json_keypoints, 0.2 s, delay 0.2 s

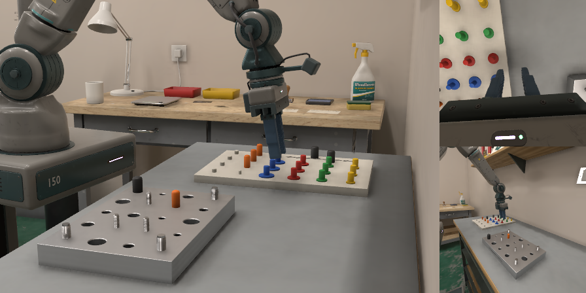R 576 88 81, 17 2 -98, 14 -99 0, 31. Camera 941 -878 315, -44 87 -22, 89 45 0
{"arm": {"points": [555.2, 85.5, 198.9, 572.5, 113.4, 80.7, 579.8, 63.0, 80.9]}}

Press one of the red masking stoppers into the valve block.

{"arm": {"points": [570.4, 132.6, 192.2, 587.8, 160.8, 74.0, 595.2, 110.3, 74.1]}}
